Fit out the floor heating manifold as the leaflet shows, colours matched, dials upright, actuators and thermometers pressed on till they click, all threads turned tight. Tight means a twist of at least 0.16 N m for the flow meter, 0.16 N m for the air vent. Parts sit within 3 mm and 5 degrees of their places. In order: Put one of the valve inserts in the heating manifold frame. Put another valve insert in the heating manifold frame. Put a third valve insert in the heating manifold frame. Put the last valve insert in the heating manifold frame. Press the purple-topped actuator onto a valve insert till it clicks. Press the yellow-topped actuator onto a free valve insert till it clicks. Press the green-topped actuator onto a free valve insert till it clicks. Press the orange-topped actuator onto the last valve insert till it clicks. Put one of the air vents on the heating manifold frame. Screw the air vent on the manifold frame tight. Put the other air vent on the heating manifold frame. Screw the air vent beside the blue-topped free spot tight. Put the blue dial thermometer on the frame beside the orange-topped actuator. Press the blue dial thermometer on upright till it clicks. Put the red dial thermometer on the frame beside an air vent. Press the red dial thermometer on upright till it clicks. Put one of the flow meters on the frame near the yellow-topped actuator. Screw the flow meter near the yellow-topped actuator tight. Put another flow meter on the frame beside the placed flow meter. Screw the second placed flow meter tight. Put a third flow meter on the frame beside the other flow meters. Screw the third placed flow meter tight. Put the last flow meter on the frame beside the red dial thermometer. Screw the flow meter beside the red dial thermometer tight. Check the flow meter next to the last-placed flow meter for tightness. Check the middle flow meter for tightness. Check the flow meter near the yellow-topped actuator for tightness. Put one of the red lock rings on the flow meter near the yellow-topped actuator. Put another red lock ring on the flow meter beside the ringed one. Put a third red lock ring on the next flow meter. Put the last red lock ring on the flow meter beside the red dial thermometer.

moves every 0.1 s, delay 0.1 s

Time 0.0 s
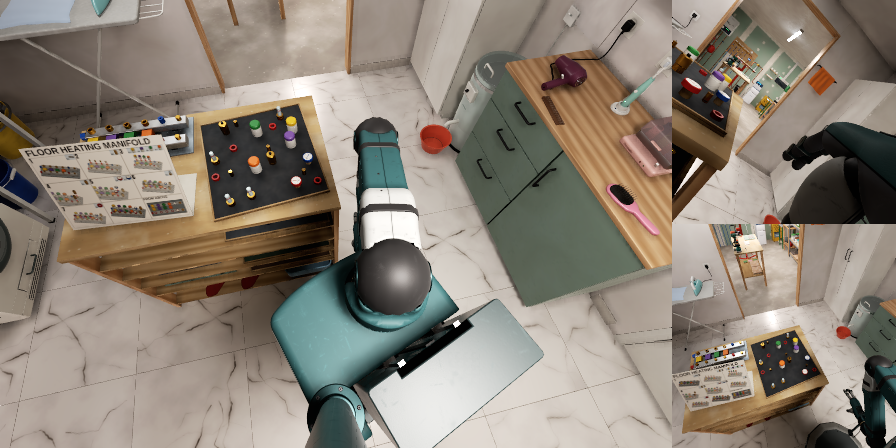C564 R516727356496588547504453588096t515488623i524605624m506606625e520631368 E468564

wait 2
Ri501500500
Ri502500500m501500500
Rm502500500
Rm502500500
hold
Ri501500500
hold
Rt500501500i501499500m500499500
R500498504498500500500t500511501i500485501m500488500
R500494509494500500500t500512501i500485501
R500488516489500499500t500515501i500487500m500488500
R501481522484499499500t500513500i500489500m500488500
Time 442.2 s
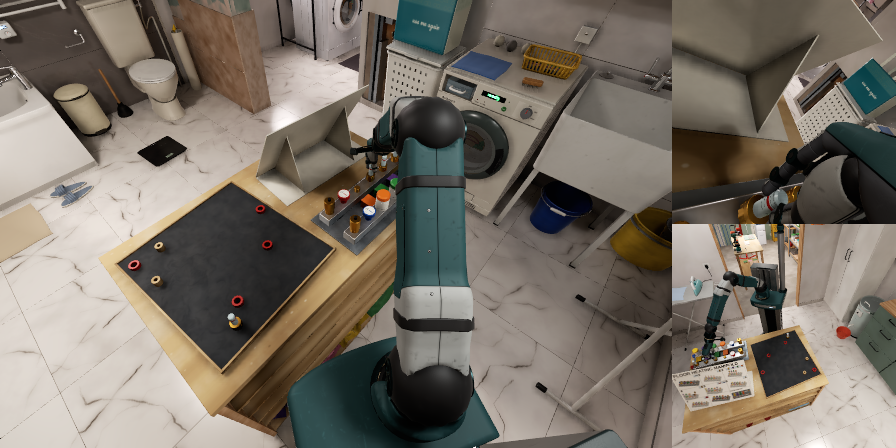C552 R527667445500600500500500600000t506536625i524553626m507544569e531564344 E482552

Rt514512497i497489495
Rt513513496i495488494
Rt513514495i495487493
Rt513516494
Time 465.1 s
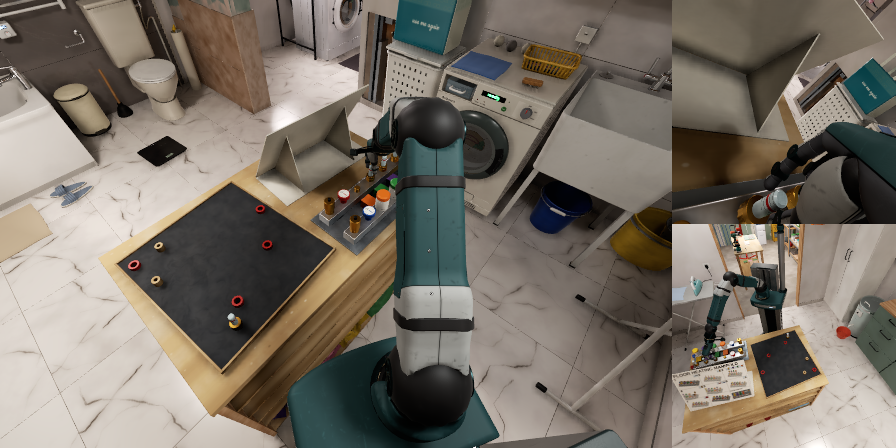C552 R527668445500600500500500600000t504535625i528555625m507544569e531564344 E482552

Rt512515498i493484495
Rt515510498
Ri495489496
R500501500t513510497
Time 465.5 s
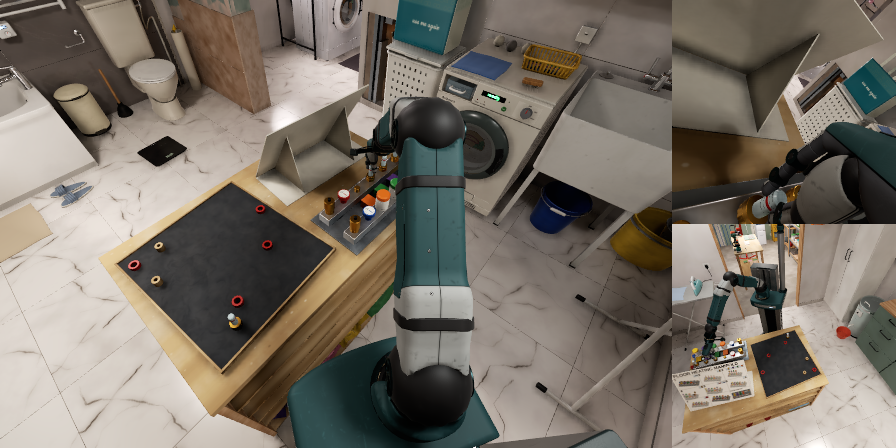C552 R527668445500600500500500600000t507536625i525552626m507544569e531564344 E482552

Rt513512496i494488494
hold
Rt514514495
Rt515515495i497487494
Rt515516495
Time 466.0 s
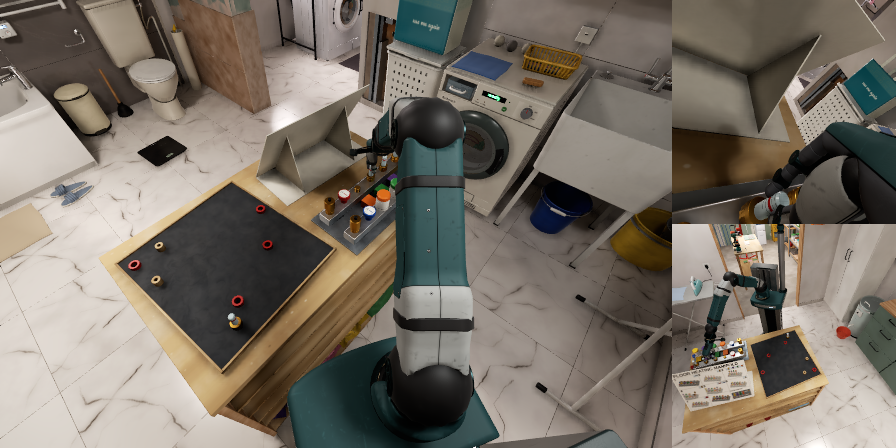C552 R527668445500600500499500600000t507534624i521553625m507544569e531564344 E482552

Rt514517494
Rt504517494i499487494
R506500500t497506498i498494497
Rt495492501i497505500
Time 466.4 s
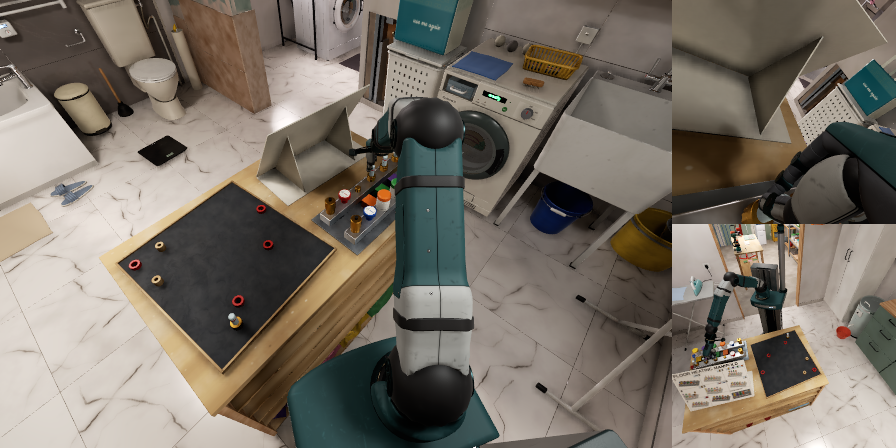C552 R526668445500600500499500600000t522541622i518552625m507544569e532564344 E482552

Rt496487502i498510501
hold
Rt495492501
R499500500t497497500i501502500
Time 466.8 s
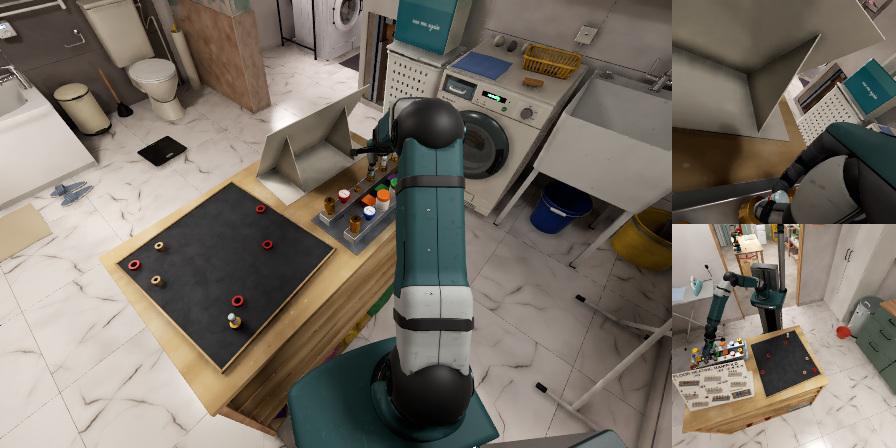C552 R527668445500600500500500600008t519530624i516561625m507544569e531564344 E482552

Rt498499500
R499500500t500501500i499500500
Rt499501500i499501500m500499503
Rt499501500i499502500m500499505
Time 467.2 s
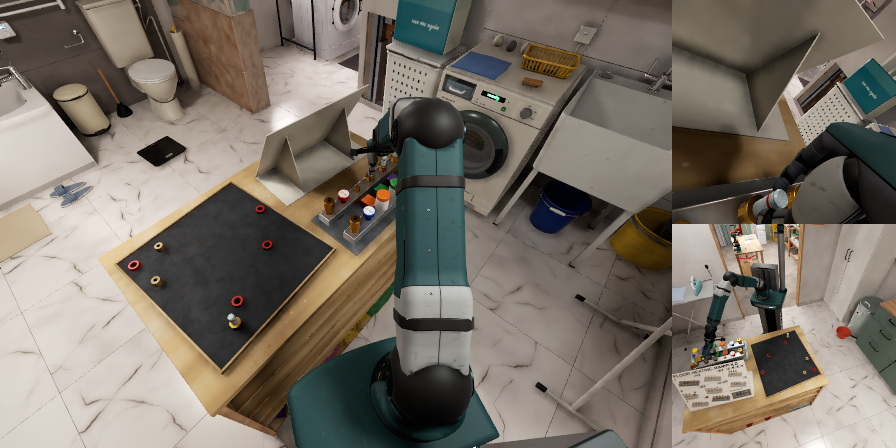C552 R527668445500600500500500600009t517529624i515563625m507544569e531564344 E482552

Rt499500500i500503500
R501500500t499499500
hold
hold
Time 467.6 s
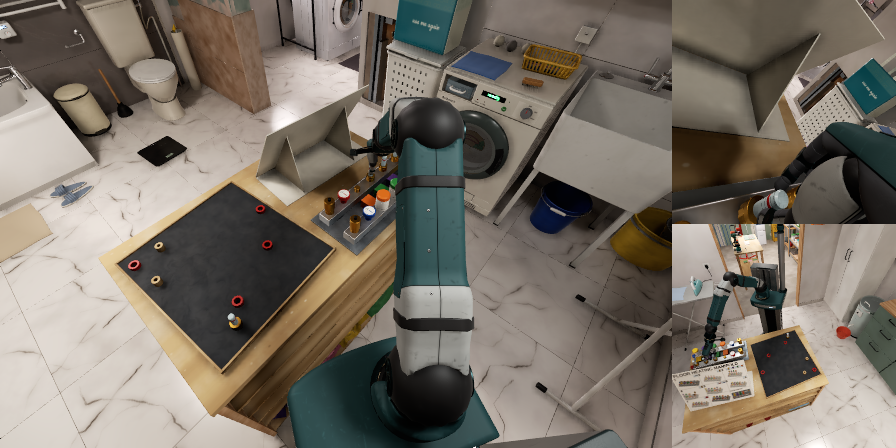C552 R527668445500600500500500600011t516528624i516566625m507543574e531564344 E482552

R500501500
hold
R500501500
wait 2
R500501500
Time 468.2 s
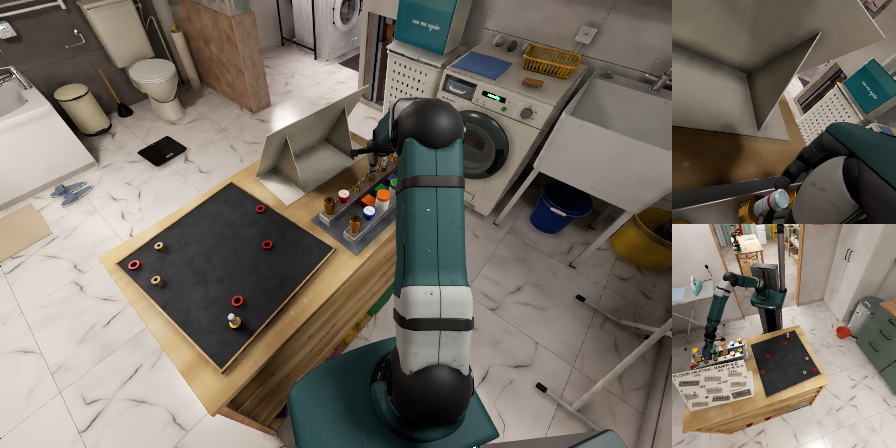C552 R527669445500600500500500600011t515528624i516566625m507543574e531565344 E482552

hold
R500501500
hold
R500501500
hold
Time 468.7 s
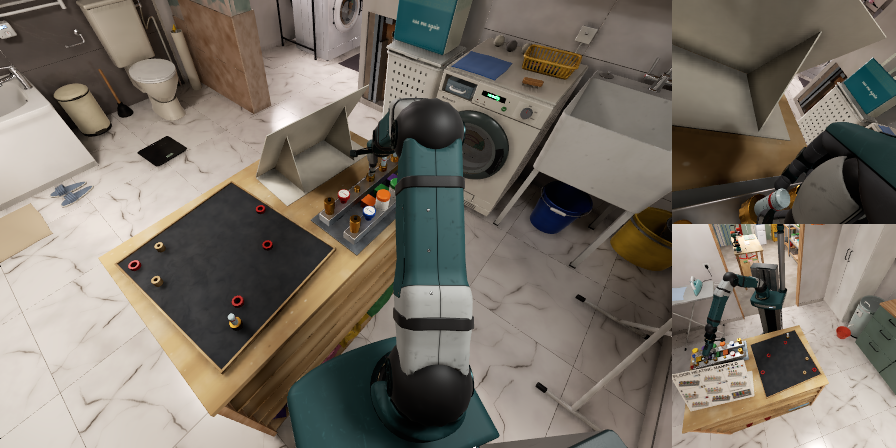C552 R527669445500600500500500600011t515528624i516566625m507543574e531565344 E482552

R500501500
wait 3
R500499500
R500498500
R500498500
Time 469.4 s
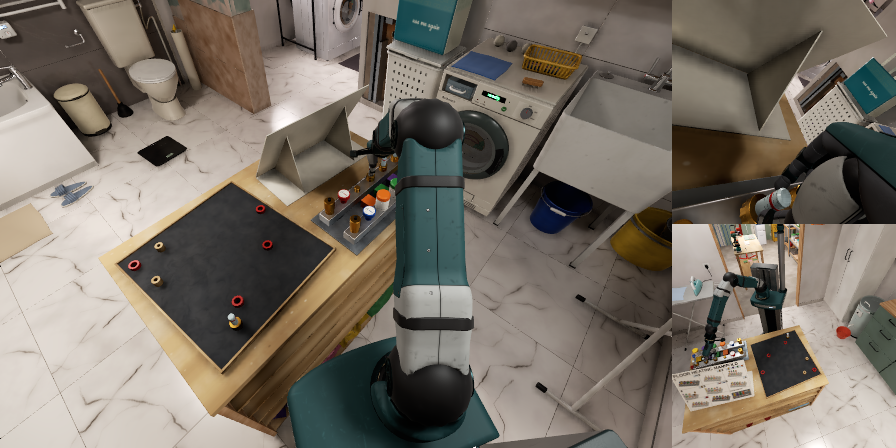C552 R527669445500600500500500600011t515528624i516566625m507543574e531565344 E482552

R500498500
R500498500
R500498500
hold
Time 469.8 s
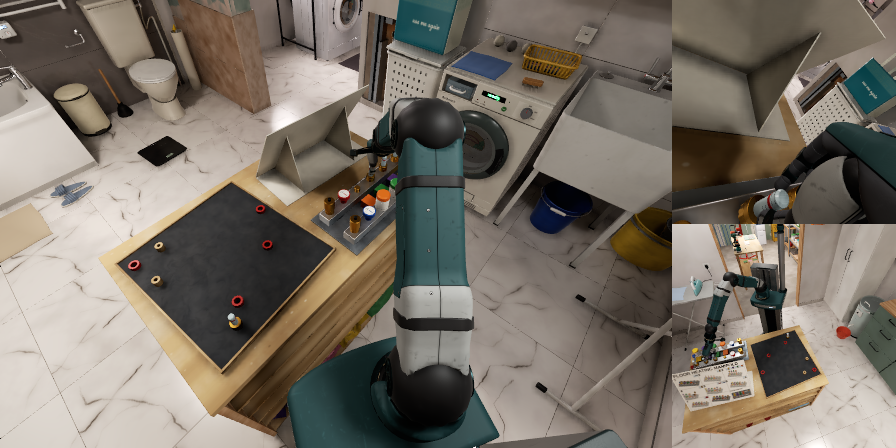C552 R527668445500600500500500600011t515528624i516566625m507543574e531565344 E482552

hold
hold
Rt500505500i500495500
hold
Ri500495500
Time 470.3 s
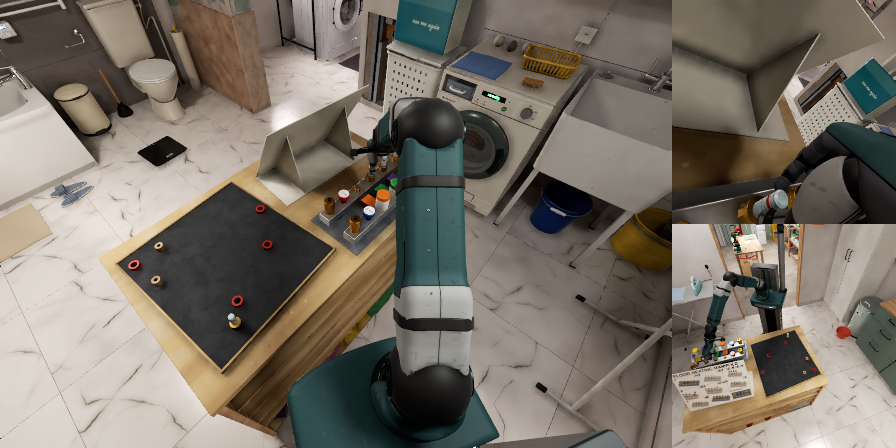C552 R527668445500600500500500600007t515531624i516562626m507543574e531565344 E482552

Rt500499500i501495500
Ri501495500
Ri501494500
Rt500506499i500495498
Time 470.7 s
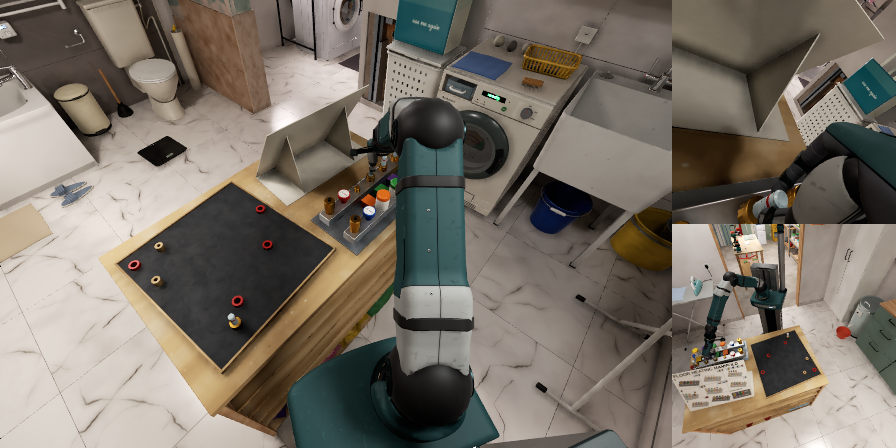C552 R527668445500600500500500600006t515529624i516558626m507543574e531565344 E482552

R500500499t500513497i501490496m500500497
Rt501517495i502485493
Rm500500497
Rt502516495m500500497
Rt501516495m500500497
R500499500m500500497
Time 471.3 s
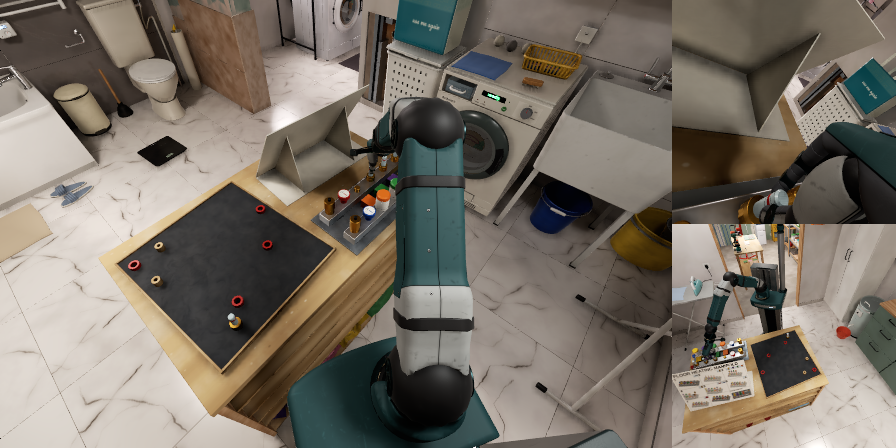C552 R527668445500600500500500600003t515533624i516558625m507543570e531564344 E482552

hold
Rm500500497
hold
hold
Rt500508498i501492498
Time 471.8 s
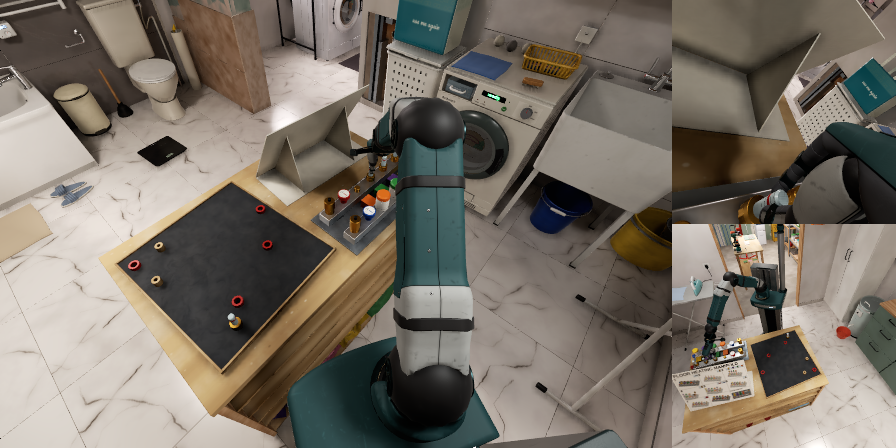C552 R527668445500600500500500600004t515532624i516559626m507544566e531564344 E482552

Rt500501500i500500501m500500501
Rt500498500i500502500
Rt500496500i500504499
Rt500491500i500510499m500500502
Ri499511500
Rt500496500i499507500m500500502
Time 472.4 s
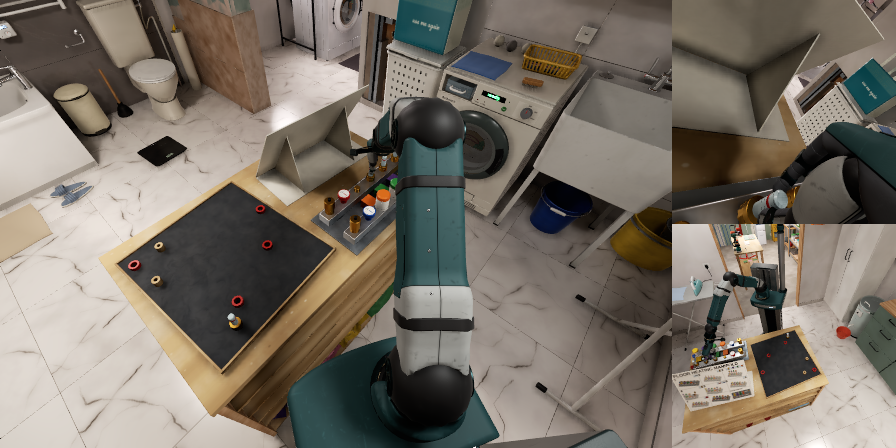C552 R527668445500600500500500600013t515526624i516565625m507544567e531564344 E482552

Rm500500502
R500493500m499500506
R500479500
R495469493500499500500m500499503
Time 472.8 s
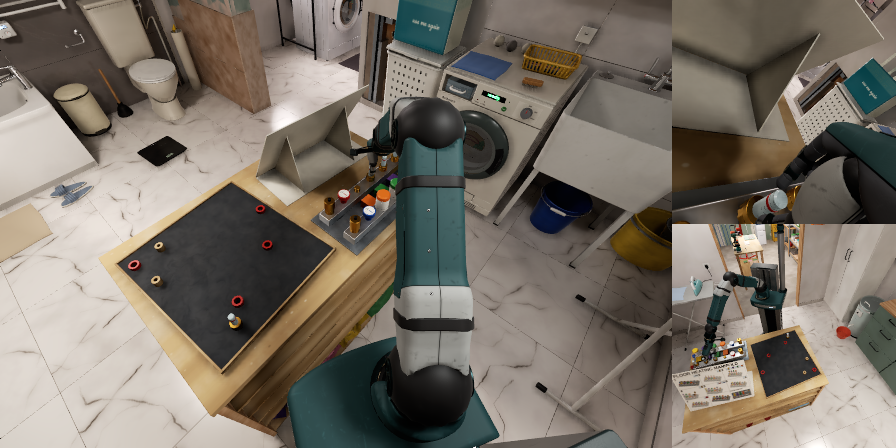C552 R527666445500600500500500600017t515524624i515570625m506543572e531563342 E482552

R486469481500497500500m500500502
R477476469500496500500
R470487460499494500500m500501501
R467496456499493500500
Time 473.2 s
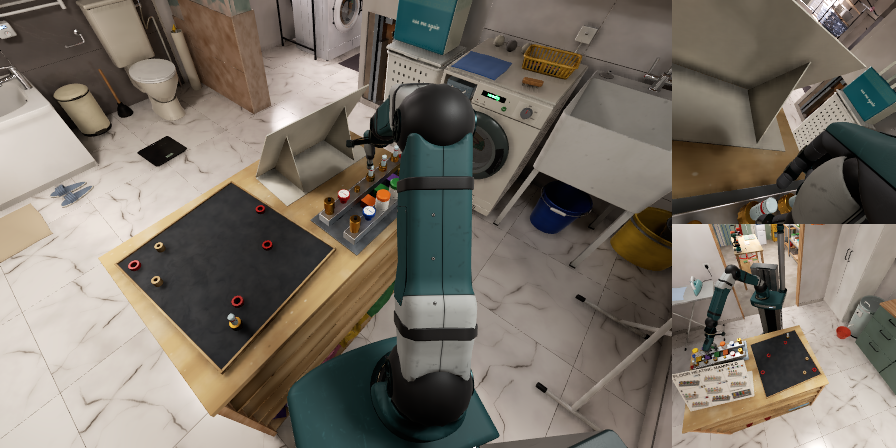C552 R521655436500600501496499600017t515524624i515570625m506543574e529552332 E482552

R465501454499493500500
R464503454499493500500
R464505453499492500500
R464506453499492500500
